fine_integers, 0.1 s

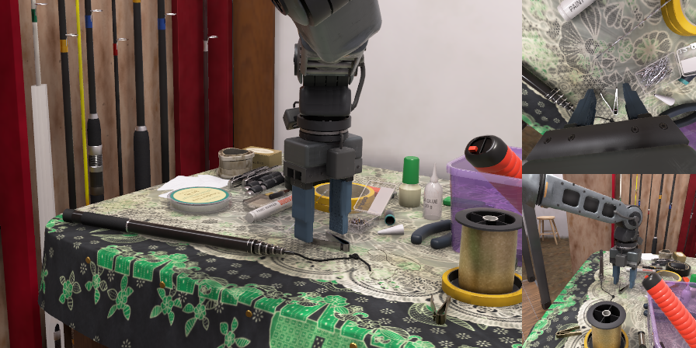R 612 421 21, 0 0 -100, 89 45 0, 49. Camera 367 -655 396, 15 95 -26, 99 -15 0
61227,42069,2082,-16472,-26723,61,4921

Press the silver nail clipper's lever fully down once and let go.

61303,42039,1630,-16482,-26732,32,4921
